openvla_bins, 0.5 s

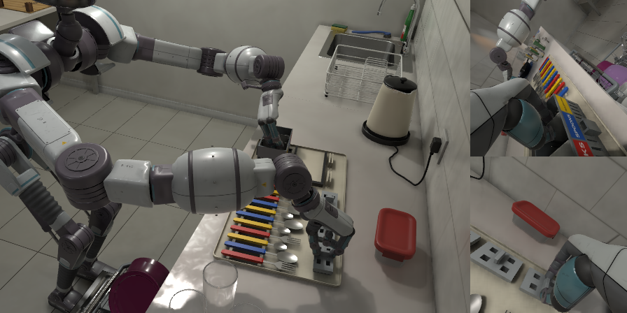R 225 235 1037, -6 82 57, 97 19 -17, 8, tips 21 38 153, 24 77 155, 9 55 78. L 134 -46 1374, 31 87 38, 23 -46 86, 0, tips 21 -47 153, 30 -64 155, 5 -66 154. Base. Camera 1699, 7 -83 -56

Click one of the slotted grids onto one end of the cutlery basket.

128 128 128 128 128 128 0 128 128 128 128 128 128 128 128 128 128 128 128 128 128 128 6 126 138 130 128 119 131 128 123 129 128 128 128
